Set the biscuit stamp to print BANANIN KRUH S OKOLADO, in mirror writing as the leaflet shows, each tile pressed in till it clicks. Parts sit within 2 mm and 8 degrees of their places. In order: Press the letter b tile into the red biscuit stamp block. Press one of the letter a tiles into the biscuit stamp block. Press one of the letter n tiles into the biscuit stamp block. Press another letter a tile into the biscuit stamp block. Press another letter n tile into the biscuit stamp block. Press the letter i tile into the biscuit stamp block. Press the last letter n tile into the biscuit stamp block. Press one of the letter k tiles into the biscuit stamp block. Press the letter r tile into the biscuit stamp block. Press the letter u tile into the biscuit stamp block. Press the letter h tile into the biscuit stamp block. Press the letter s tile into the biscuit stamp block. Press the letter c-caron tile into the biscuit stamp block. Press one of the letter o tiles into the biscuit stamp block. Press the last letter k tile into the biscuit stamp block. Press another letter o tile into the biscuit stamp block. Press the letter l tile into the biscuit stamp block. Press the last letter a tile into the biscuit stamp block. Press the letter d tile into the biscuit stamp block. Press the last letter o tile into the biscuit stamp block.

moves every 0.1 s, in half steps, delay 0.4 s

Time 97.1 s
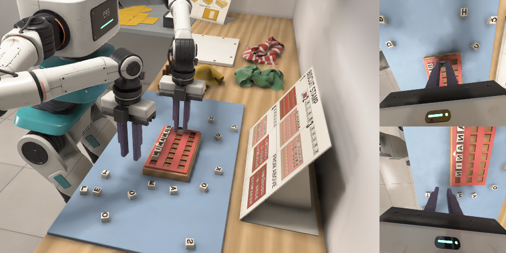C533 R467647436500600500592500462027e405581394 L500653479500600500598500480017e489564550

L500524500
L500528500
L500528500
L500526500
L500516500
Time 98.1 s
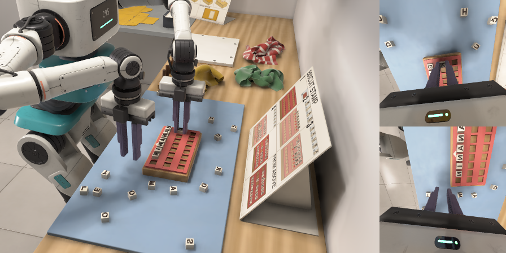C533 R467647436500600500592500462027e405581394 L500653479500600500598500480017e489564550

hold
hold
hold
hold
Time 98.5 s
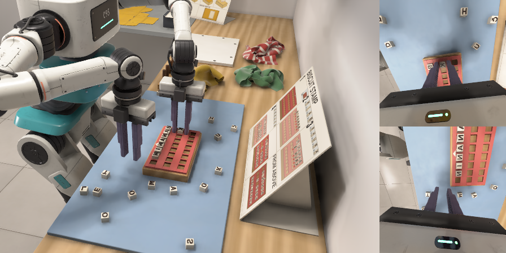C533 R467647436500600500592500462027e405581394 L500654479500600500598500479027e489564550

L500480500
L499462501
L502464510
L507478519
L513490536
L520496555501500501540
R501500508 L526496574501500501540
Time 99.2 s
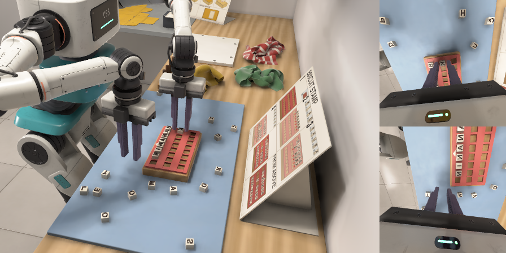C533 R467647436500600500592500462027e405581394 L500648479501600500598499479027e489561551

R501500517 L529494582500500500540
R503500532 L529482588500500500540
R506500548 L531468589501500501540
R507500562 L531462589501500501529
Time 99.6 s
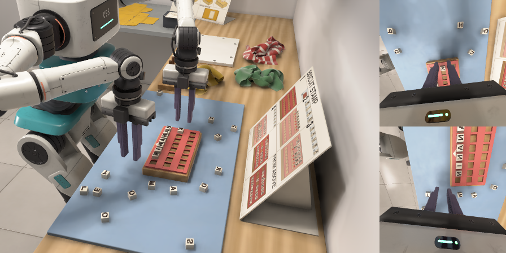C533 R467647436500600500592500462027e405581394 L504646489500600500598500479027e494557562

R506500572 L531464589
R507500576e575496515 L531464589
R507500576 L529464588
R507500576 L529462588
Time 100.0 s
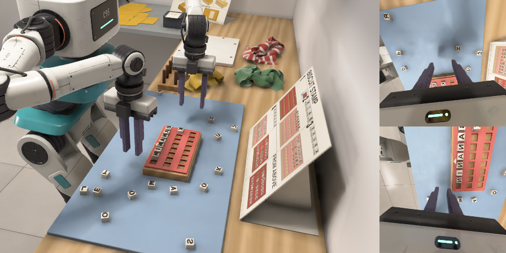C533 R468647445500600500592500462027e414582395 L510641508501600500598499479067e496551582

R507500576 L532462587
R507500576 L531464589
R507500576 L529464588
R507500576 L531464586
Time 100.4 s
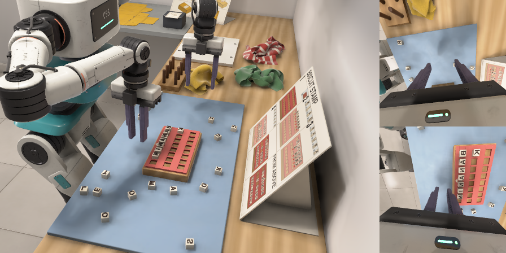C533 R469647462500600499592500462027e431581400 L517633528500600500598500479077e494548601

R507500576 L531464586
R507500576e567496560 L527468578
R507500576e562492560 L522474562
R507500576e558498567 L514484542
